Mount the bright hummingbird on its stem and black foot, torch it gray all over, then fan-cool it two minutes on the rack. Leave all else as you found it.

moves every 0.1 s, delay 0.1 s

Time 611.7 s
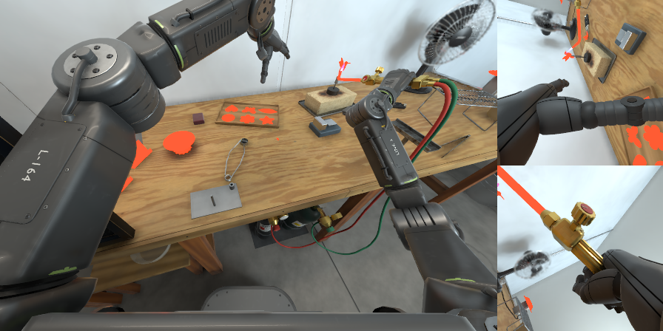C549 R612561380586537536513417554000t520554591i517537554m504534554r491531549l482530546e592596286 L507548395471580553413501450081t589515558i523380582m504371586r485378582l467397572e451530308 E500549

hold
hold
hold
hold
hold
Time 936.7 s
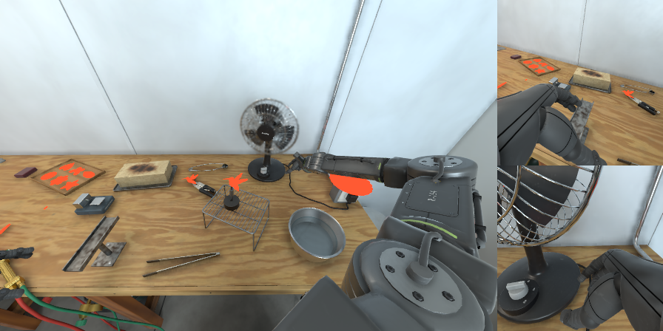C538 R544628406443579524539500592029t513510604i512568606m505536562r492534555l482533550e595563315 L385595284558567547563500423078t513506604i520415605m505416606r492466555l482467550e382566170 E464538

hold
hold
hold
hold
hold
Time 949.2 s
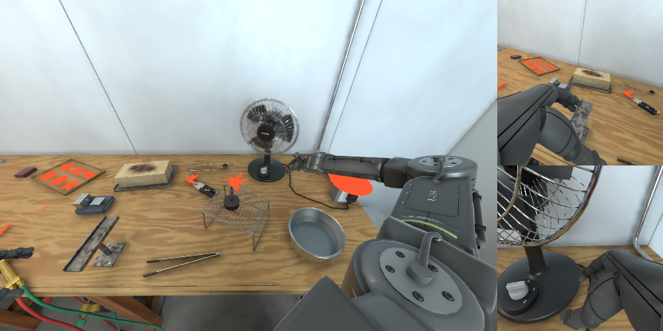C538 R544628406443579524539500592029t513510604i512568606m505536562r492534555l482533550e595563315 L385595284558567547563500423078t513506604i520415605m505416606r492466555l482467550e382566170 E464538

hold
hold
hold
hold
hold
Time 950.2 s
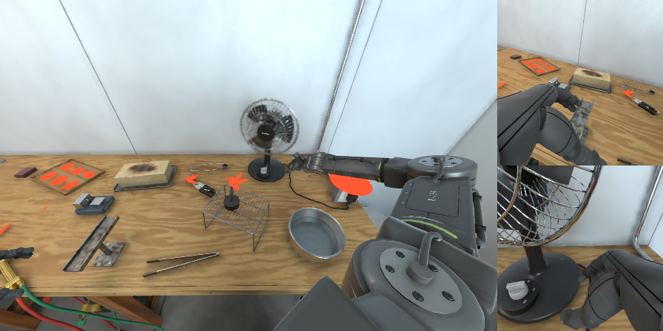C538 R544628406443579524539500592029t513510604i512568606m505536562r492534555l482533550e595563315 L385595284558567547563500423078t513506604i520415605m505416606r492466555l482467550e382566170 E464538

hold
hold
hold
hold
hold
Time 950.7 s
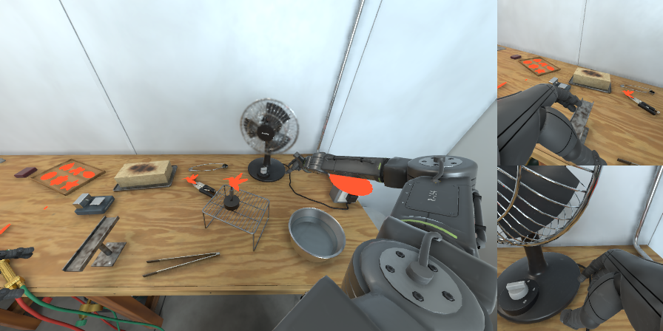C538 R544628406443579524539500592029t513510604i512568606m505536562r492534555l482533550e595563315 L385595284558567547563500423078t513506604i520415605m505416606r492466555l482467550e382566170 E464538

hold
hold
hold
hold
hold
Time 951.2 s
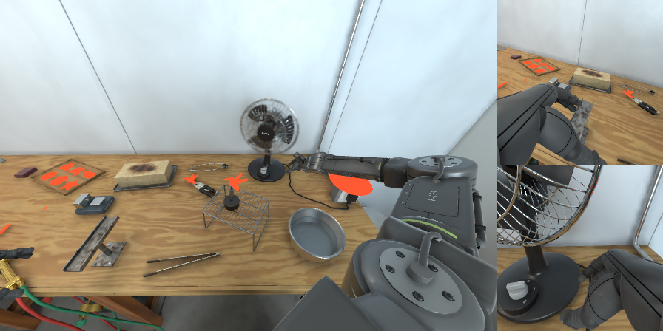C538 R544628406443579524539500592029t513510604i512568606m505536562r492534555l482533550e595563315 L385595284558567547563500423078t513506604i520415605m505416606r492466555l482467550e382566170 E464538

hold
hold
hold
hold
hold
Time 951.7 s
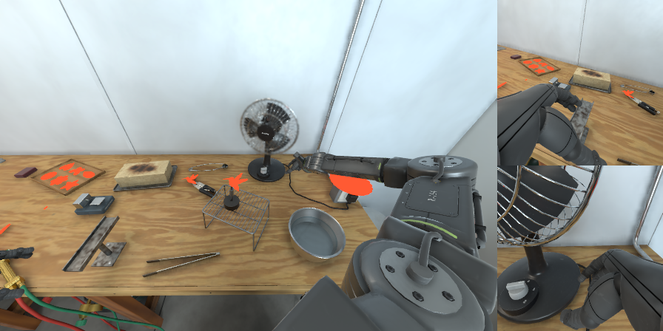C538 R544628406443579524539500592029t513510604i512568606m505536562r492534555l482533550e595563315 L385595284558567547563500423078t513506604i520415605m505416606r492466555l482467550e382566170 E464538

hold
hold
hold
hold
hold
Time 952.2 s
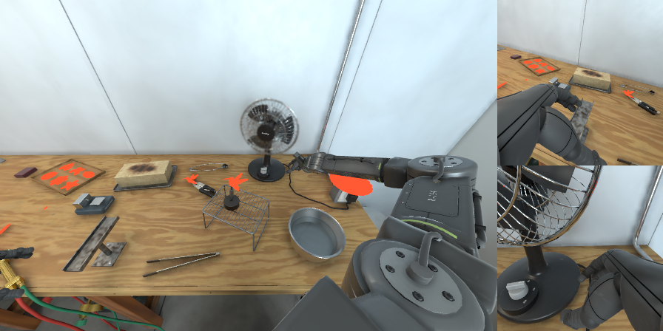C538 R544628406443579524539500592029t513510604i512568606m505536562r492534555l482533550e595563315 L385595284558567547563500423078t513506604i520415605m505416606r492466555l482467550e382566170 E464538

hold
hold
hold
hold
hold
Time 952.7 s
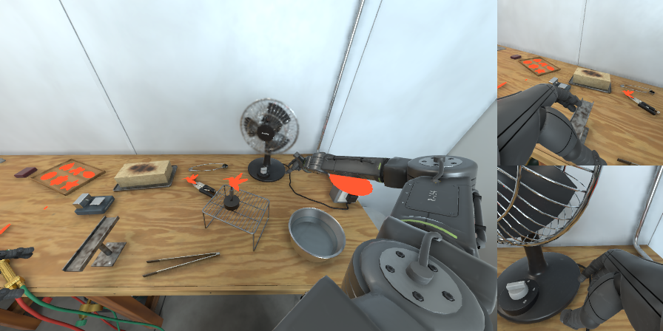C538 R544628406443579524539500592029t513510604i512568606m505536562r492534555l482533550e595563315 L385595284558567547563500423078t513506604i520415605m505416606r492466555l482467550e382566170 E464538

hold
hold
hold
hold
hold
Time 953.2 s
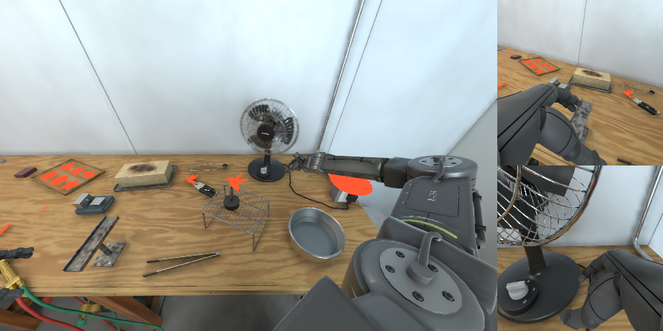C538 R544628406443579524539500592029t513510604i512568606m505536562r492534555l482533550e595563315 L385595284558567547563500423078t513506604i520415605m505416606r492466555l482467550e382566170 E464538

hold
hold
hold
hold
hold
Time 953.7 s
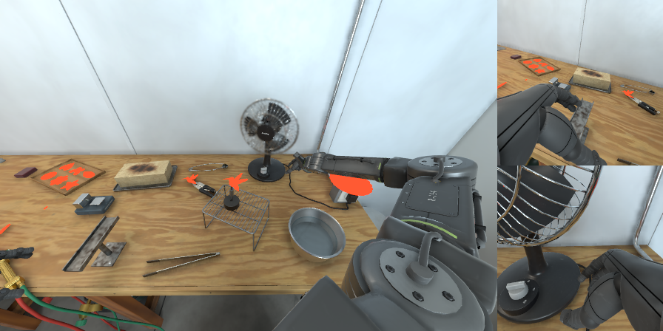C538 R544628406443579524539500592029t513510604i512568606m505536562r492534555l482533550e595563315 L385595284558567547563500423078t513506604i520415605m505416606r492466555l482467550e382566170 E464538

hold
hold
hold
hold
hold
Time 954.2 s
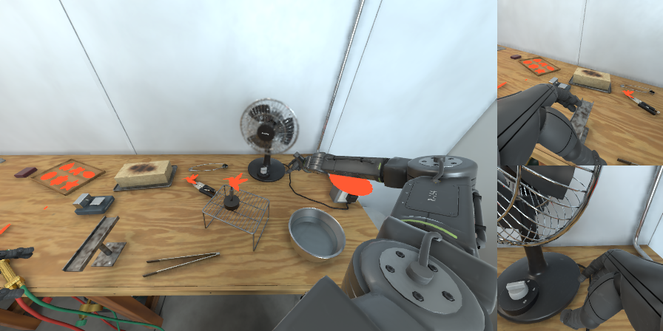C538 R544628406443579524539500592029t513510604i512568606m505536562r492534555l482533550e595563315 L385595284558567547563500423078t513506604i520415605m505416606r492466555l482467550e382566170 E464538

hold
hold
hold
hold
hold
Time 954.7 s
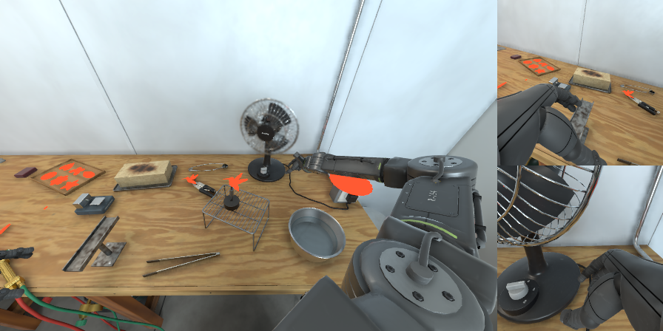C538 R544628406443579524539500592029t513510604i512568606m505536562r492534555l482533550e595563315 L385595284558567547563500423078t513506604i520415605m505416606r492466555l482467550e382566170 E464538

hold
hold
hold
hold
hold
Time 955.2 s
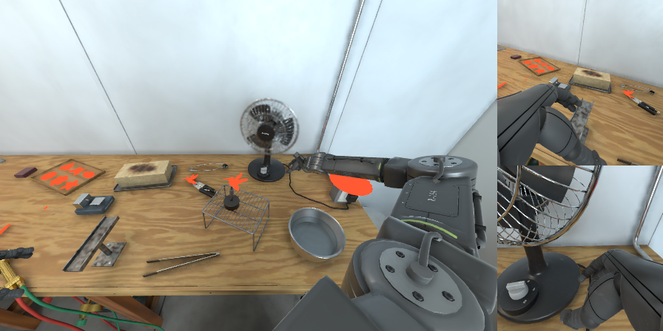C538 R544628406443579524539500592029t513510604i512568606m505536562r492534555l482533550e595563315 L385595284558567547563500423078t513506604i520415605m505416606r492466555l482467550e382566170 E464538

hold
hold
hold
hold
hold
